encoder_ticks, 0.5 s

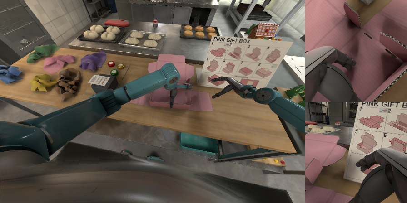R joints 51 57 -62 85 92 -21 20, 582 -265 87, 15 63 -76, 99 -4 16, 96, tips 15 -12 123, 21 106 124, 4 107 125. L joints 55 3 -59 78 34 -89 57, 479 -35 40, -37 -11 -92, -93 6 37, 96, tips 16 9 122, 21 -106 124, 4 -106 125. Torso joints 348. Base. Camera 120 14 542, 54 11 -83, 19 -98 0
2633,2700,1341,3012,3097,1814,2270,96,15,-12,123,21,106,124,4,107,125,2676,2080,1376,2936,2439,1036,2698,96,16,9,122,21,-106,124,4,-106,125,348,0,0,2048

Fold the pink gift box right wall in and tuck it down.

2599,2706,1370,3104,2504,1750,2651,96,15,-12,123,21,105,125,4,107,125,2674,2071,1382,2888,2463,1047,2674,96,17,8,123,21,-106,124,3,-128,119,347,0,0,2048
